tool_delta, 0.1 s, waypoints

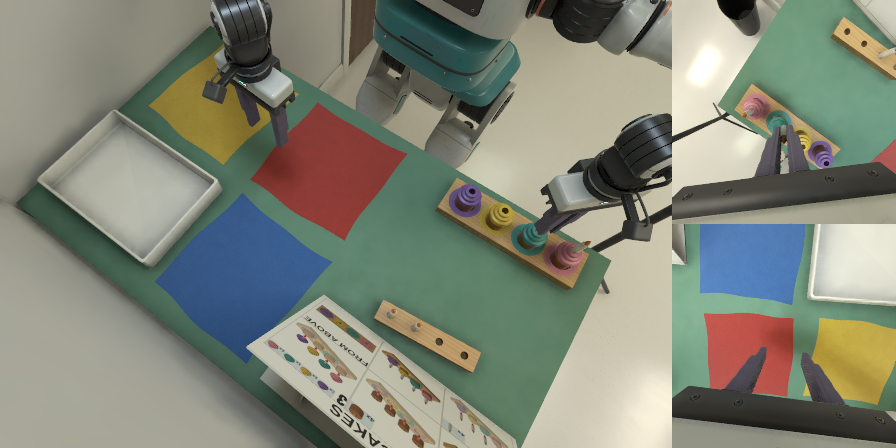R -129 674 462, 0 100 0, -77 0 64, 64. L 378 681 265, 0 100 0, -98 0 -18, 11. Base. Camera 1590, 0 93 37, 100 0 0

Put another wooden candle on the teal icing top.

R500500500501500499500 L495492504501499500497 B500500500
